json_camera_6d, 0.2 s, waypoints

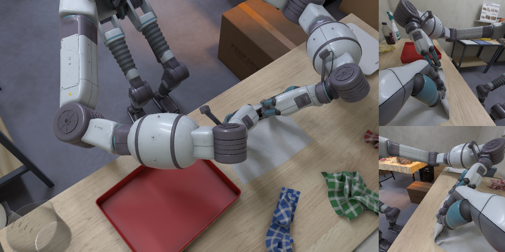R 124 -11 1021, -26 11 96, 83 -49 28, 0, tips 21 56 152, 30 64 155, 5 56 152. L 256 -76 1062, -34 0 94, 81 -52 29, 0, tips 22 -56 149, 29 -67 153, 6 -67 153. Base. Camera 1790, 0 -50 -87
{"right": {"position": [0.124, -0.011, 1.021], "rotation": [-0.502, -0.864, -0.039, 0.826, -0.492, 0.276], "gripper": 0.000, "thumb": [0.021, 0.056, 0.152], "index": [0.030, 0.064, 0.155], "middle": [0.005, 0.056, 0.152]}, "left": {"position": [0.256, -0.076, 1.062], "rotation": [-0.483, -0.857, -0.180, 0.805, -0.515, 0.293], "gripper": 0.000, "thumb": [0.022, -0.056, 0.149], "index": [0.029, -0.067, 0.153], "middle": [0.006, -0.067, 0.153]}, "base": [0.000, 0.000, 0.000]}

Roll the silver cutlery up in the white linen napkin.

{"right": {"position": [0.130, -0.002, 1.018], "rotation": [-0.489, -0.868, -0.091, 0.821, -0.493, 0.288], "gripper": 0.000, "thumb": [0.026, 0.085, 0.138], "index": [0.028, 0.040, 0.144], "middle": [0.007, 0.050, 0.148]}, "left": {"position": [0.258, -0.071, 1.061], "rotation": [-0.477, -0.858, -0.192, 0.805, -0.514, 0.295], "gripper": 0.000, "thumb": [0.025, -0.076, 0.139], "index": [0.029, -0.050, 0.145], "middle": [0.006, -0.060, 0.150]}, "base": [0.000, 0.000, 0.000]}
